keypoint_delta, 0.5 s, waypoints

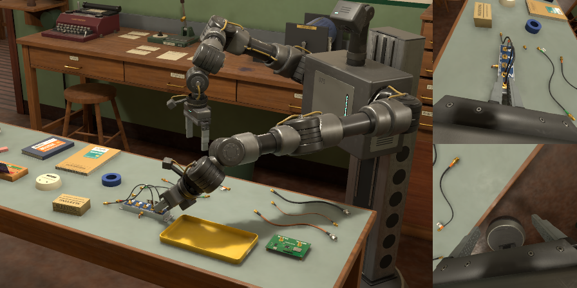R -51 767 1795, 0 100 0, -45 0 90, 110. L -140 811 1430, -61 68 41, 56 0 83, 10. Camera 849, 1 40 92, 100 -2 0

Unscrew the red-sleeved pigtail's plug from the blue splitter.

R500500500 L513501528464500442487500453
